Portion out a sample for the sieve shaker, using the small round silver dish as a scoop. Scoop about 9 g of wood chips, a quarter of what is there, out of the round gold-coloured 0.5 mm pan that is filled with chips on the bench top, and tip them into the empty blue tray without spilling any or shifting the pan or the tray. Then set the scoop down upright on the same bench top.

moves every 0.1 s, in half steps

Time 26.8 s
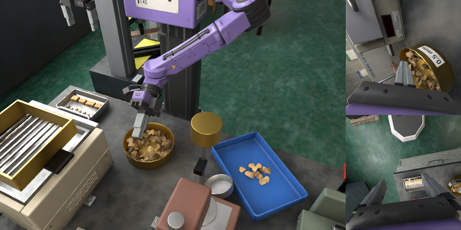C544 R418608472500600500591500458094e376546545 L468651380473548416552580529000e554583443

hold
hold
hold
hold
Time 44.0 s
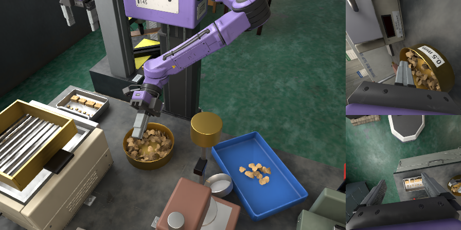C544 R418608472500600500591500458094e376546545 L468651380473548416552580529000e554583443

hold
hold
hold
hold
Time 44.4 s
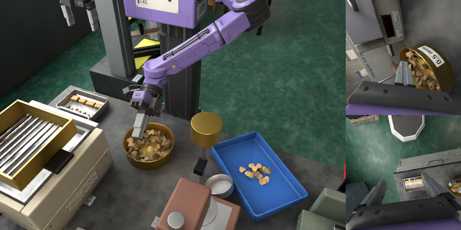C544 R418608472500600500591500458094e376546545 L468651380473548416552580529000e554583443

hold
hold
hold
hold
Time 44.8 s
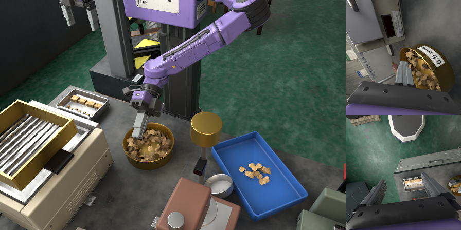C544 R418608472500600500591500458094e376546545 L468651380473548416552580529000e554583443

hold
hold
hold
hold
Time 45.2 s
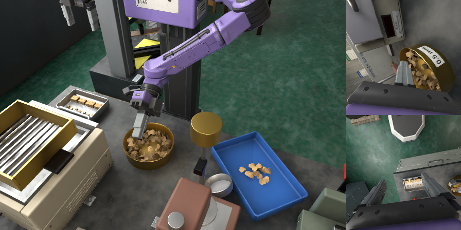C544 R418608472500600500591500458094e376546545 L468651380473548416552580529000e554583443

hold
hold
hold
hold
